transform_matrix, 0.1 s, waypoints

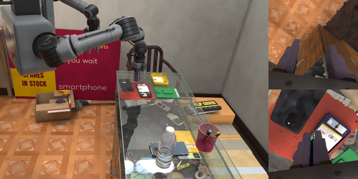R 563 -184 1027, 0 0 -100, 93 38 0, 9. L 474 252 1061, 0 -1 -100, 100 0 0, 50. Base. Camera -258 -1244 1723, 52 69 -50, 82 -56 9
right matrix: -0.379 0.926 0.003 0.563 0.926 0.379 0.002 -0.184 0.001 0.004 -1.000 1.027; gripper: 0.009
left matrix: -0.002 1.000 0.000 0.474 1.000 0.002 -0.007 0.252 -0.007 0.000 -1.000 1.061; gripper: 0.050
base: 0.000 0.000 0.000

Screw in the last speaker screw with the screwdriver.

right matrix: -0.371 0.929 0.002 0.570 0.929 0.371 0.002 -0.175 0.001 0.002 -1.000 1.031; gripper: 0.000
